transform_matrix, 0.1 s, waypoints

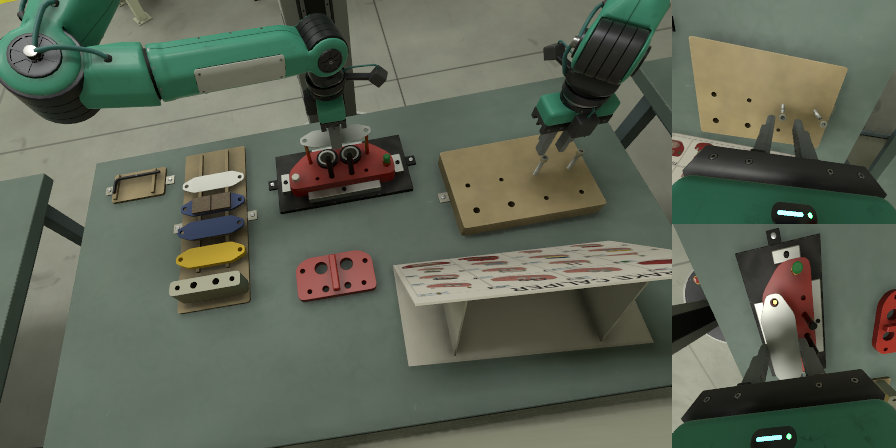R 395 -62 928, 0 -1 -100, 99 -13 0, 43. L 562 317 924, 0 0 -100, 12 99 0, 27. Base. Camera 918 -126 1541, -46 2 -89, 25 96 -11
right matrix: 0.129 0.992 0.001 0.395 0.992 -0.129 -0.010 -0.062 -0.010 0.002 -1.000 0.928; gripper: 0.043
left matrix: -0.993 0.120 -0.002 0.562 0.120 0.993 0.001 0.317 0.002 0.001 -1.000 0.924; gripper: 0.027
base: 0.000 0.000 0.000

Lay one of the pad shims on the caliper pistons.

right matrix: 0.115 0.993 0.000 0.396 0.993 -0.115 0.000 -0.063 0.000 0.000 -1.000 0.913; gripper: 0.030
left matrix: -0.993 0.120 -0.008 0.562 0.120 0.993 0.003 0.317 0.008 0.002 -1.000 0.924
base: 0.000 -0.001 0.000
